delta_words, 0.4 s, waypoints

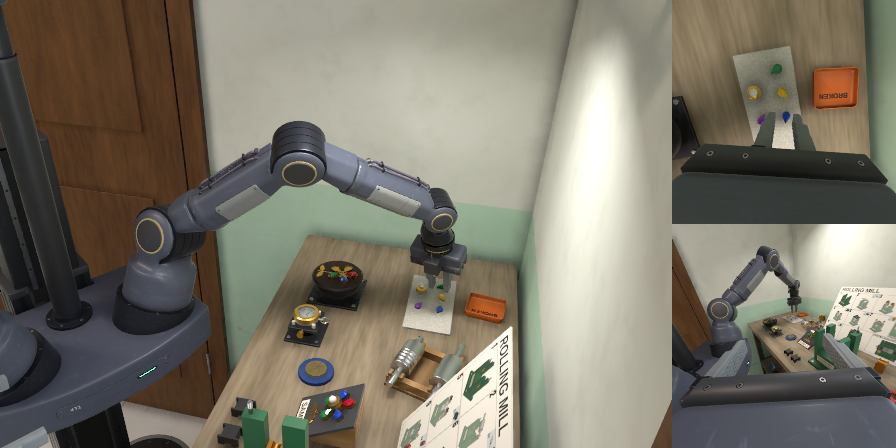R -393 599 526, 69 7 72, 72 1 -70, 110. L 244 800 1075, 16 97 20, 87 -4 -49, 24. Camera 876, 1 52 86, 100 -2 0

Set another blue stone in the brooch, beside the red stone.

R away 1 tipaway 0 L right 10 down 52 near 1 tipaway 1 cw 2 tipleft 2
